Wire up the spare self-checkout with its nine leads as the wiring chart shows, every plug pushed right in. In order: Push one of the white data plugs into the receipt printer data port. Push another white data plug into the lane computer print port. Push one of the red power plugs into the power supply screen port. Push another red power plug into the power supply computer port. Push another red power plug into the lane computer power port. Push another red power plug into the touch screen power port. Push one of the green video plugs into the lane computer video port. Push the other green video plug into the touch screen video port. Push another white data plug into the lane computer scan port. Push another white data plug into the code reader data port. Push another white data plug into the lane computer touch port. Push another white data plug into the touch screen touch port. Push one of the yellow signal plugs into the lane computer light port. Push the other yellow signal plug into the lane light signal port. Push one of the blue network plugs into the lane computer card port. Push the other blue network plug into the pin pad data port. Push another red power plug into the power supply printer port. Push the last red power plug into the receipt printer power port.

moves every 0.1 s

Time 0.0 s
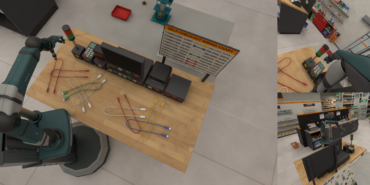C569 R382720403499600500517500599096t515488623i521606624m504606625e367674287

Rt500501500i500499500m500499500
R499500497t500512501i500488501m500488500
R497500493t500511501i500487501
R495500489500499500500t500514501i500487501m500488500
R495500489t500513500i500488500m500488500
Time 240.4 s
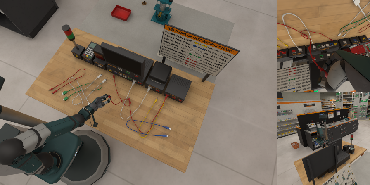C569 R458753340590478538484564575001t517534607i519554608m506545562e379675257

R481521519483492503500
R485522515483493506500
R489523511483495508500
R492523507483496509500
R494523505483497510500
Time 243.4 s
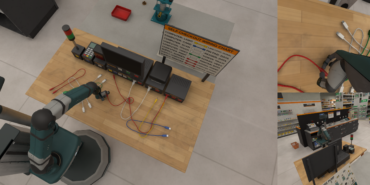C569 R444804362564570533431571484005t517531608i521556608m506545562e394693291

Rt500490500i500513499m500499505
Rt500496499i497510500m500498507
Rt500500499i497509500m500499508
Ri497507501m500500507
Ri497507501m500500505
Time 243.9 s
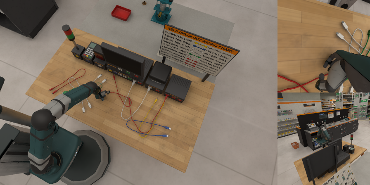C569 R443804362564570533431571484012t517527606i519564606m506544572e394693291

Ri496507502
Rm500500502
R500501500500500500500
R501493500i497506502
R501484500500501500500
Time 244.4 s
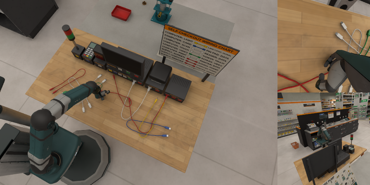C569 R443802362563570533431570483015t517527606i517571609m507544574e394693291

R500476500502505500500i499501500
R499475500503510500500i500496499
R499484501504514501500i501495499
R499493503506517501500
R499498503506518502500
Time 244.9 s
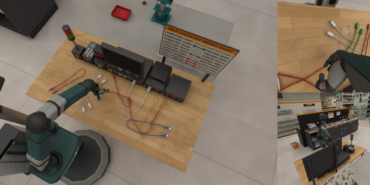C569 R443794363569569524429570504013t517527606i517567608m506544574e391689287

R499498502506519502500
R499497502507519502500
R498498502507518503500
R498497502507518503500
R498498502507518503500
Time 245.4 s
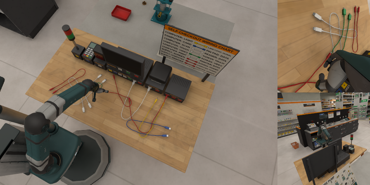C569 R443793363571570508432564536013t517527606i517567608m506544574e391688286

R498498502507518503500
R498498502507518504500
R498498502507518504500
R498498502507518504500
R498498502508517504500
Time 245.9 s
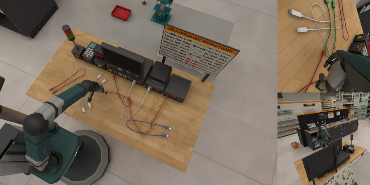C569 R442792363566575495444553564013t517527606i517567608m507544574e390688285

R498498502508517504500
R499498502508517505500
R499497502508517505500
R498498502508517505500
R498498502508517506500
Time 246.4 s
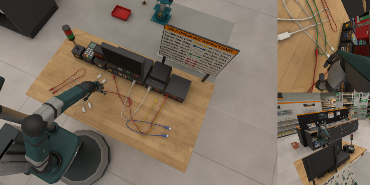C569 R441791364556582488463538585013t517527606i517567608m507544574e389687284

R498498502508517506500
R499498501508517506500
R499498501509517506500
R498498501509516506500
R498498502509516506500
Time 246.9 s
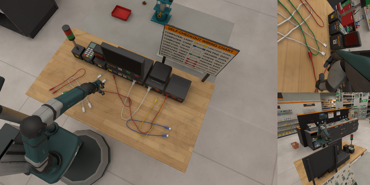C569 R440790365542589486487521597013t517527606i517567608m507544574e389685282

R498498502509516507500
R498498501509516507500
R499498501509516507500
R499498501509516507500
R498498502509515507500
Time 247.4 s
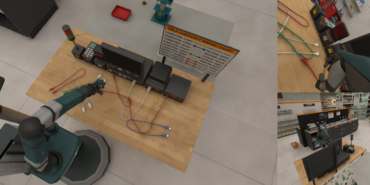C569 R438790366527596491514505599013t517527606i517567608m507544574e388684280

R498498502510515507500
R498498501510515508500
R499498501510515508500
R499498501510515509500
R498499501510515509500
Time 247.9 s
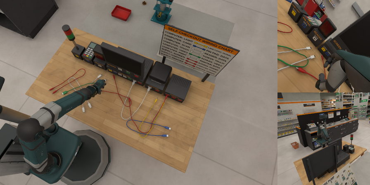C569 R437789367511599503541493591013t517527606i517567608m507544574e388683279

R498499501510514509500
R499499501510514508500
R499498501511514509500
R498498501511514509500
R498498501510512509500
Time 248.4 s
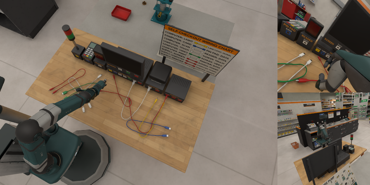C569 R435788369498598521564485576013t517527606i517567608m507544574e387683277

R499499501506508506500
hold
hold
hold
R499500500505505503500
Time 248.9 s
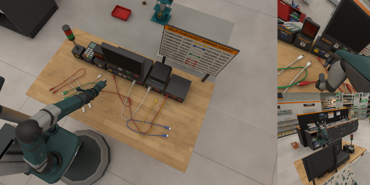C569 R435788369495597525568485571013t517527606i517567608m506544574e387683277

R499499501509510507500
R498498501511513510500
R498498501511513510500
R498499501511512510500
R498499501510511509500
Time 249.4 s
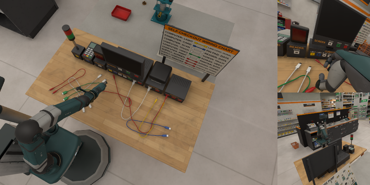C569 R434787370487588545584486552013t517527606i517567608m507544574e387682277

R499499501508508507500
R499499501506505505500
R500500500503503503500
hold
R500500500
hold
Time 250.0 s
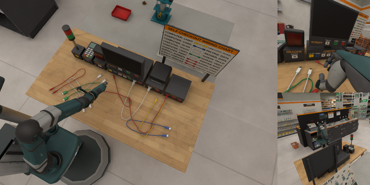C569 R434787371484584552589489545013t517527606i517567608m507544574e387683277

B501500500
B509500499
B523500499
B539500499
B551500499
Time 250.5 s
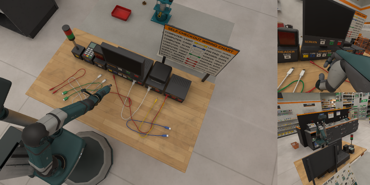C569 R444787366485584552589488545013t517527606i517567608m507544574e395683273

B557500499
B556500499
B548500499
B536500499
B520500500
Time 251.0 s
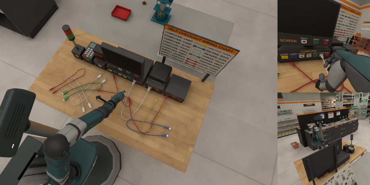C569 R466787355485584552589489545013t517527606i517567608m507544574e418683262

hold
hold
hold
hold
hold
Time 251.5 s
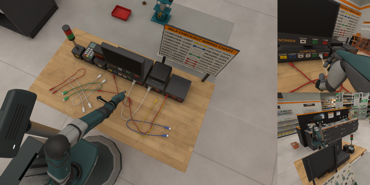C569 R466787355485584552589489545013t517527606i517567608m507544574e420683261

hold
R499504500502502502500
R499509501504504504500
R499517502507506506500
R499521502509508508500
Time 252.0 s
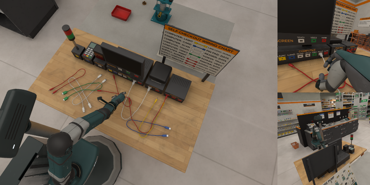C569 R466791356483579559592492538013t517527606i517567608m507544574e421684264

R498524502511509510500
R498523502511509510500
R499519502508507508500
R499513501506504505500
R499506500503502502500
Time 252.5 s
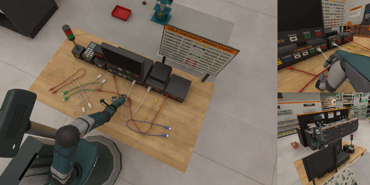C569 R465800357481567572597500526013t517527606i517567608m506544574e426690272

hold
hold
R505496502500501500500
R511491504
R518484507500502500500
R523480508500503500500
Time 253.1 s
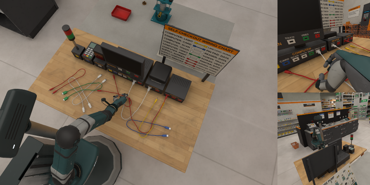C569 R469797359482567572597500524013t517527606i517567608m507544574e426690271

R526477509500503500500
R525479508499503500500
R520483506
R514488504500502500500
R508494501
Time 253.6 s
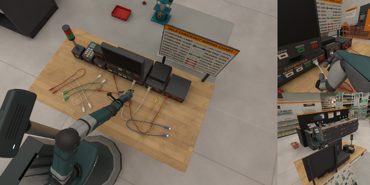C569 R480788363485568572598500520013t517527606i517567608m507544574e427689269

hold
hold
hold
R500500500
B492500500
B479500499
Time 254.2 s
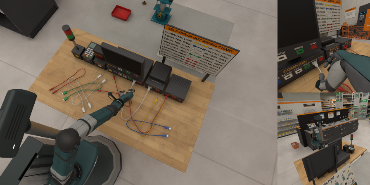C569 R480787363485567573598500519013t517527606i517567608m507544574e426689269

B463500499
B451500499
B443500498
B439500497
B439500497
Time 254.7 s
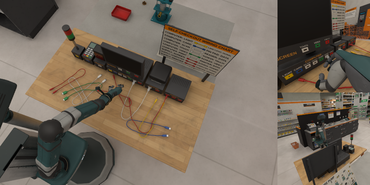C569 R458787374486567573598500519013t517527606i517567608m507544574e404689280

B443500498
B453500498
B465500499
B480500499
hold
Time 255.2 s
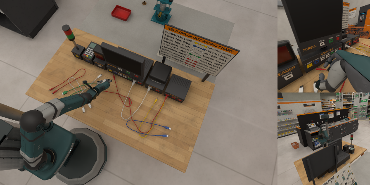C569 R439787383487568573598500518013t517527606i517567608m507544574e385689289

hold
hold
hold
hold
hold
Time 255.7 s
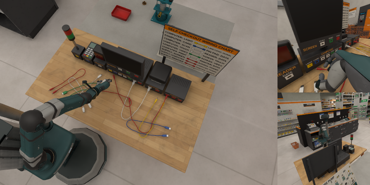C569 R439787383486567573598500518013t517527606i517567608m507544574e385689289

R505504501
R510508503500501500500
R518515506500502500500
R523519508500502500500
R526522508499502500500
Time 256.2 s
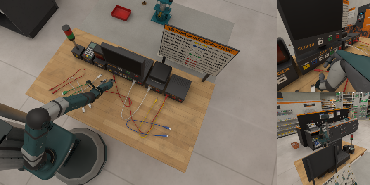C569 R446793385488568573599500516013t517527606i517567608m507544574e390694293

R525521507499502500500
R520516504500502500500
R514510503
R508504501
hold
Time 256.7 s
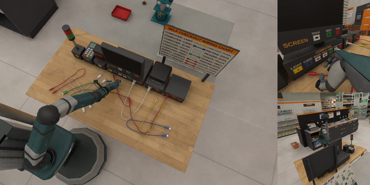C569 R455800388490568572599500513013t517527606i517567608m507544574e396701298

hold
R500500499500500500500
hold
hold
R499503509500499500500
R498506519500498500500
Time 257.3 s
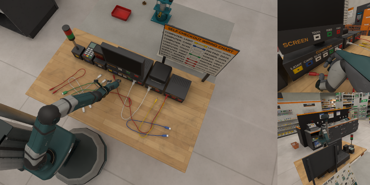C569 R455801390489568572599500514013t517527606i517567608m507544574e396701299

R498510526500497500500
R497511527500497500500
R498513519
R499514510
R499515503
